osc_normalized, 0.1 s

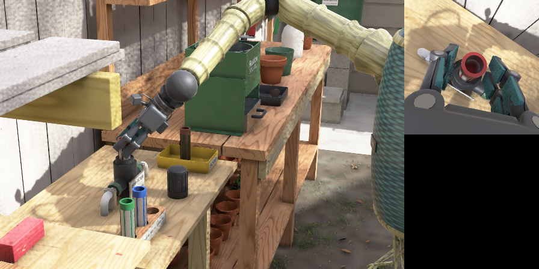R 841 -155 152, 68 6 -73, 8 -100 0, 54. Camera 504 1356 731, 8 -94 -34, -100 -8 1

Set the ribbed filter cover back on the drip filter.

[-0.026, 0.002, 0.031, -0.010, 0.009, 0.000, -0.07]
